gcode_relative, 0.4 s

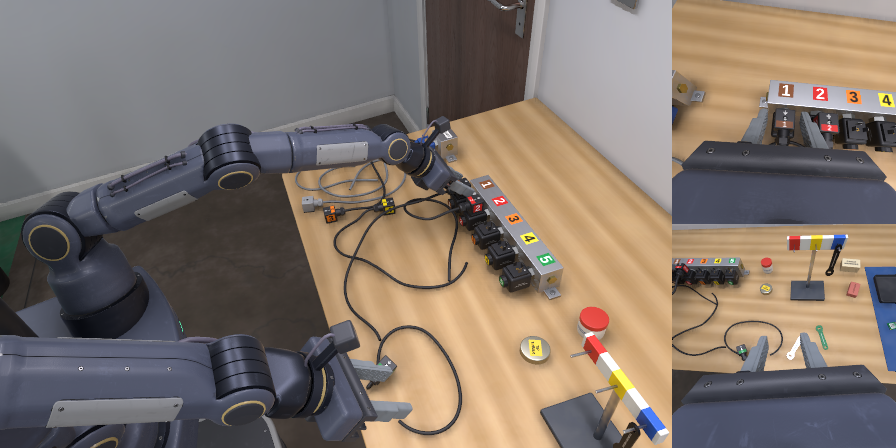R 451 -331 224, 71 -1 -71, 0 -100 0, 46. L 830 108 79, 70 -8 -71, -12 -99 0, 46. Camera 351 -639 835, 17 70 -69, 92 -37 -15

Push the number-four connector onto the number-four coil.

T1 G91 G1 X0.1 Y-0.2 Z0.0
T2 G91 G1 X-2.1 Y0.6 Z13.1
